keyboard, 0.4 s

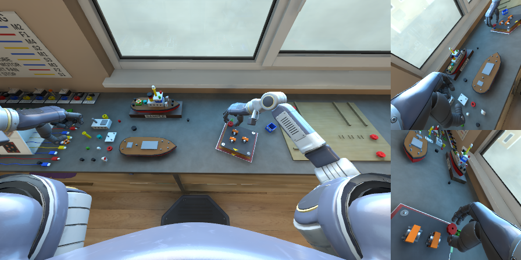R 188 572 413, 1 100 0, -82 1 58, 33, tips 15 23 124, 24 71 126, 6 71 126, -10 40 65, -22 39 59. L -420 399 242, 1 100 0, -48 0 -88, 21, tips 17 -22 107, 17 -72 108, 6 -43 74, -10 -40 66, -21 -39 60. Base. Head 0 57. Camera 632, 0 84 54, 100 0 0

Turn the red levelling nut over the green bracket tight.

R> q47 ring 0 0 1
